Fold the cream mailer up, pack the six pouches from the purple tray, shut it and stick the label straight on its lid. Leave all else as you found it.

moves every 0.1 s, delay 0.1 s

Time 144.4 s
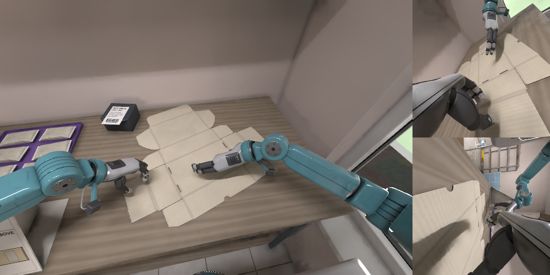C548 R506626337461571559413493450096t515475616i521619616m504619618e599592277 L445626315501600501438502421039t515480625i521426626m504426625e377569247 E489548

hold
hold
Le501504498
Le504514494
Le507521491
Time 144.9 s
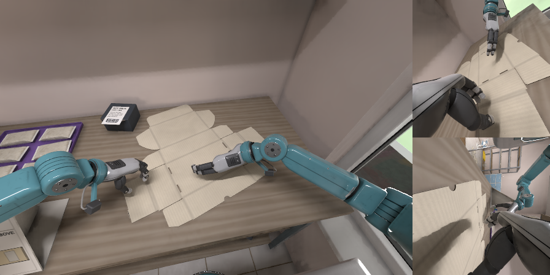C548 R506627337460570559414494450096t515475616i521619616m504619618e599592277 L445626315501600501438502421039t515480625i521426626m504426625e377570246 E489548

Le509524490
Le511524490
Le513525491
Le515526491
Le518526491
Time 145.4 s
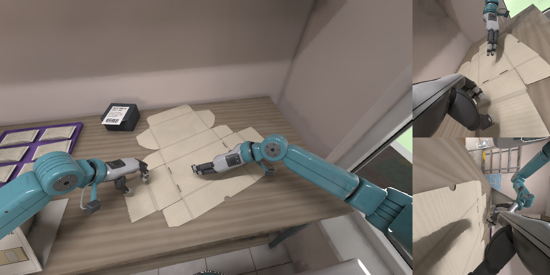C548 R506627336461570559414494450096t515475616i521619616m504619618e599592277 L445626315501600501438502421039t515480625i521426626m504426625e383582241 E489548

Le521526491
Le521524492
hold
Le505506499
hold
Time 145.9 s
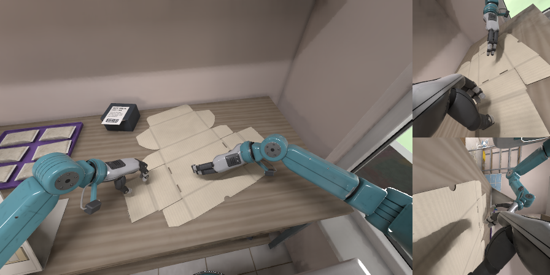C548 R506627337461570559414494450096t515475616i521619616m504619618e599592277 L445626315501600501438502421039t515480625i521426626m504425625e392594237 E489548

hold
hold
R500511500500500499500 L500509501
R500522501 L499518501501501500500
R500524501 L499520501
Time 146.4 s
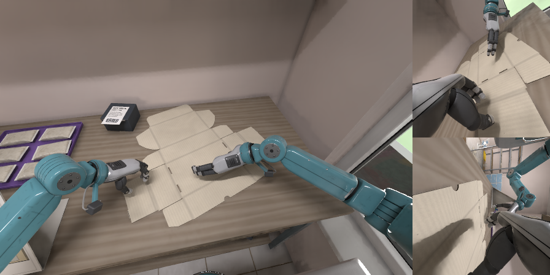C548 R506630337461571559414494450096t515475616i521619616m504619618e599592277 L445629316501600501438501422039t515480625i521426626m504425625e392595237 E489548

R500519500 L500516501
R500515500 L501513500
R500512500 L500510500
R500508499 L500505500
R500506500t504500500
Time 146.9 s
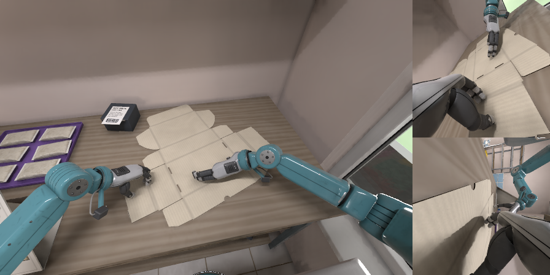C548 R506638337462570560413495450096t511475616i521619616m504619618e597595276 L445635316501600502438502422039t515480624i521426626m504425625e394596236 E489548

Rt506500500
Rt507500500 Lt501500500
R500505500499500500500t508500500i502499501 L499504501
R501505497499502500500t508501500 L499504502500503499500
R502505492499505501500t509500500 L499504504500505499500
R503505487499508501500t510500500i503498501 L499504506500507500500
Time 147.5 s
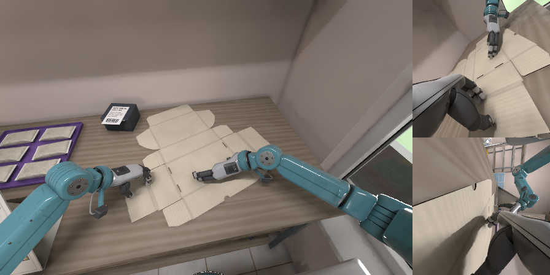C548 R507638337463570561413496451096t511475615i520619616m504619618e597595275 L445635316501600502436502423040t516481624i521426626m504425625e393596236 E489548

R504505484498509500500t511500500 L499504508500509500500
R505505483498510500500t512500500 L499504509501511500500t496497500
R505505483498511500500t513500500i504499501 L499504510501511500500t495497500
R504505482498511500500 L500504510500511500500t494496500
R504505482499511501500t514499500 L501504510500511500500t493496499
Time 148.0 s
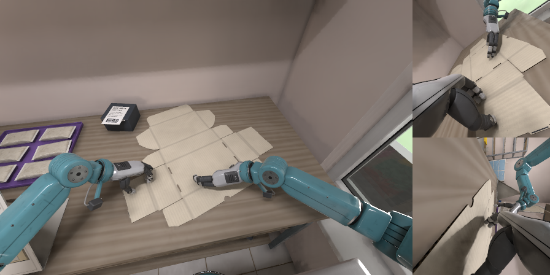C548 R509637330473570566406496466096t512476616i520618616m504619618e600598266 L445635320501600501425502434042t519483625i521426626m504425625e394594242 E489548

R504506483499511501500 L503504510501511499500t494496499
R505506484498511501500t514499499i503499500 L504504509501510499500
R504506486498509501500t514499499 L503504508501509500500
R503506489498508501500t515499499 L503503507501507500500
R502506493 L502503505500504499500
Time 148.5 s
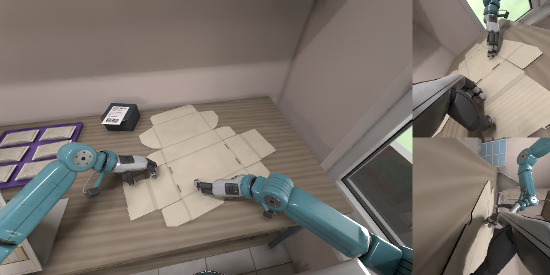C548 R511637323485569570402496483096t513475616i522618616m504619618e598604251 L446635325501600501414501449040t515481624i521426626m504425625e396592249 E489548

Rt515499499 L501503502500502499500
Ri502500501 Lt498497500
Rt515500499 Lt498497500
R501505498 L500501501
R500497501498499501500t516500499 L500492502
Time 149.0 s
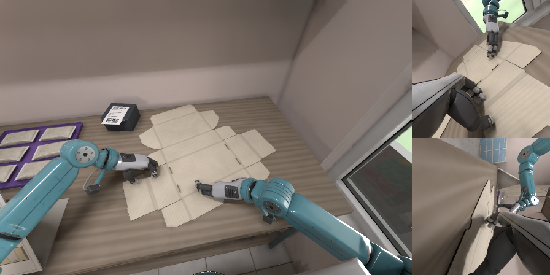C548 R511637322487570571401496487096t514475616i522618617m504619618e597605248 L447635326501600501412501453040t514481624i521426626m504425625e397592251 E489548

R499490504498496501500 L499482504501498499500t499497500
R496491513499491502500i499500500 L497482514501493498500t502501500
R494496521500486502500t505500499i498500499e509483540 L495491524501488498500
R495500525500484501500t491500501 L495499529502485498500t502502500
R496500525499484500500t491499501 L495501530502484498500
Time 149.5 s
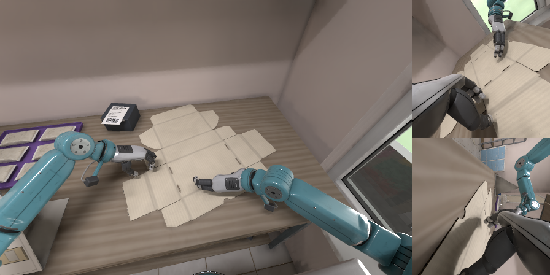C548 R509634326478571567404495474096t529475615i522618617m504619618e600600260 L446629331503600502417504444038t514479624i521426626m504425625e397590254 E489548

R496504520499486500500t488499501 L494502530502484497500t501501500
R497508514500490501500t493500500 L495502528502486498500
R498511507500495501500 L497502517502491499500
R499511502
R500509499
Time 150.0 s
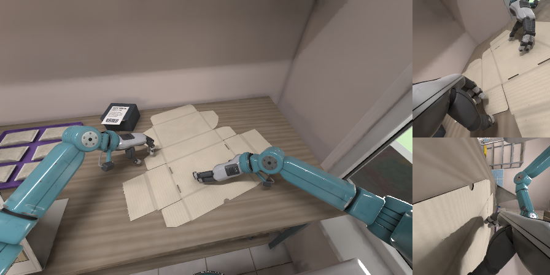C548 R507637335464570561411495454096t514475616i522618616m504619618e599594274 L443630345506600506434509426040t515481624i521426626m504425625e402591258 E489548

hold
Rt505501501
Rt507501500
Rt508501500i502500501
hold
Rt509500500i502499501 L500501502
R499506499t509500501 L499501502
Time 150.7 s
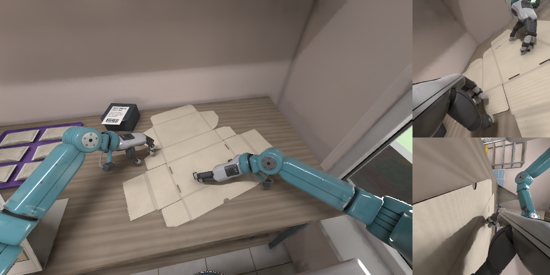C548 R507638336465570562411496454096t511475615i520620616m504619618e599594274 L443630346506600507434509425040t515481624i521426626m504425625e402591258 E489548

Rt510500501i502498501
Rt511500500
Rt511501500
Rt511501500i502498501
Rt511501500i502498501 Lt500501500i500498500m500501500
Rt511501500 Lt500508501i499490501m500509496
Rt512501500 Lt500519502i497479501m501525479
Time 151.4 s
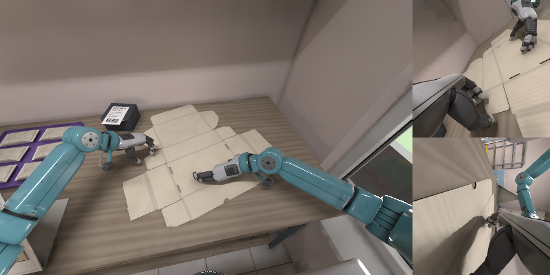C548 R507637336465570562411496454096t513475615i521619616m504619618e599594274 L443630346506600507434509425040t515481624i521426626m504426625e402591259 E489548

Ri502497501 Lt500526500i495475499m502529459
Lt500523498i495479497m501520460
Ri502497502 Li498489497m501506473
Rt512501500 Li499495498
Rt513501500i502496502 Lm500500495
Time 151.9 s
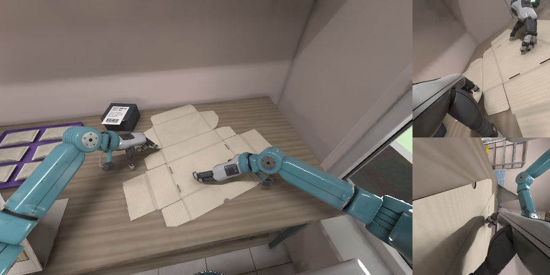C548 R507637336465570562411496454096t514475615i521619616m504619618e599594274 L443630346506600507434509425069t515511624i516397625m506457578e402591259 E489548

hold
Lt500501500
Li500497499
Rt513501500i501496502
hold
L500502501t500495501i499507501
Rt514501501 L500506501t500489501i499513501
L501509500t500485501i500512501
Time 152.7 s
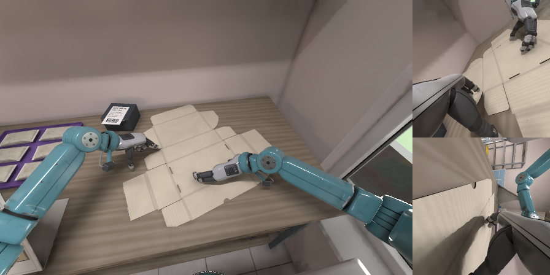C548 R507637336465570562411496454096t514475615i521619616m504619618e599594274 L443630346506600507434509425069t515511623i515398625m506457575e402591259 E489548

L501509500t500487497i500507498
Ri501496502 L500509501t500489491i500507490
L500510501t501487483i501510483
Rt513503501i501497502 L501510501i501510484
L501510501t500490491i501509491
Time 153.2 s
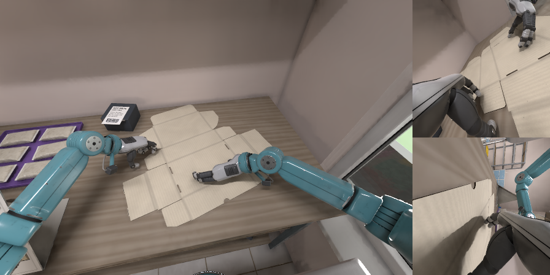C548 R507637336464570562412496454096t515474616i521618617m504619618e599594274 L443635346506600507434509425037t516489616i515418617m506457575e404592258 E489548

L501510501t499495499i500504500m500500499
Rt512504500 L501511501t500500499i500500499
Ri501497501 L503510502t500498499i500502499
Rt513504500i501497501 L505505503t501492497i502510496m500500498
Rt513502500 L505502504t502483495i503518493m500500497
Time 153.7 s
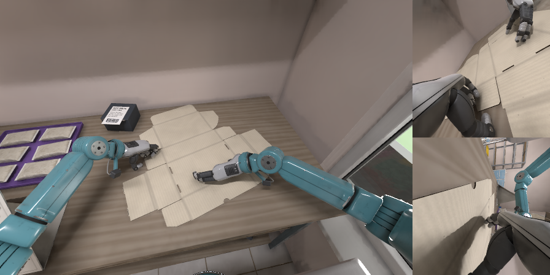C548 R507637336465570563411497454096t515476616i521618617m504619618e599594275 L444640346506600507434509425026t516482607i516425608m506457574e405594258 E489548

L505502504t502481494i503518492m500500497
L506499504t501504501i499493503m500500502
Rt512502500i502499501 L507494503t502509503m500500502
Rt512502500 L506490502t503511503m500500502
Ri503500500 L503489501t501507502i499495501m500499501
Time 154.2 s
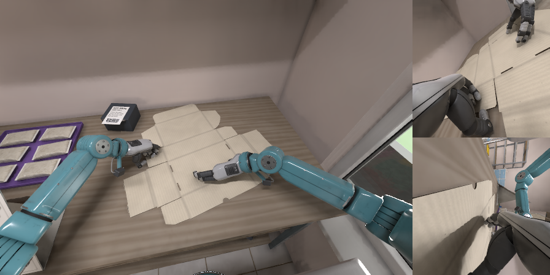C548 R508637336465570563411497454096t516475616i520617617m504619618e599594274 L446640347506600507434509425017t516477606i517432607m506457573e407593259 E489548

L502488502t500501500
Ri503501500 L504486504t499498499
Rt512501500i503501500 L506486504
L507487504
Ri503501499 L505490504t500499500
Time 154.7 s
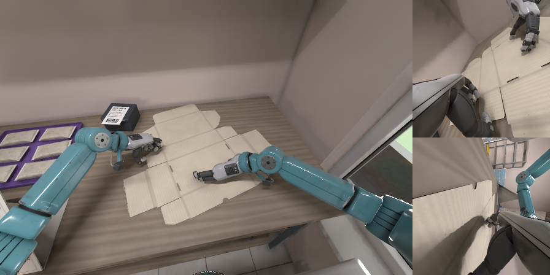C548 R508637336465570563411497454096t516476616i520617617m504619618e599594274 L449633348506600507434509425023t517480606i517427608m506456574e407592261 E489548

L502495502
Rt512501500
Ri503501500
L500501501
hold
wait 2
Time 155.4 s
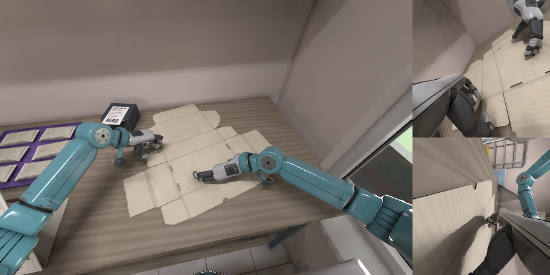C548 R507637336465570563411497454096t515475616i521618617m504619618e599594274 L450630349506600507434509425022t517479606i517427608m506456574e407591262 E489548

L495503499503500497500t499505501i499495500
Ri503501499 L491507497506499494500t499511508i499489508
L495510499505499496500t499514514i499485516
L504509504502500498500t499513515i499488515
Ri503501500 L511502507t501507509i500494508
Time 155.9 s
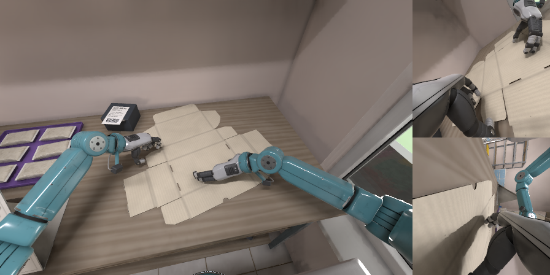C548 R508637336465570563411497454096t515475616i521619616m504619618e599594274 L449633349511599513435517426042t516491618i515413621m506456574e406593258 E489548

L513493507501500499500t501502504i500498503
L513486506504500498500t500500501
L513483506506500496500t499501501
L513484506507500494500
Ri503500500 L513484506508500493500
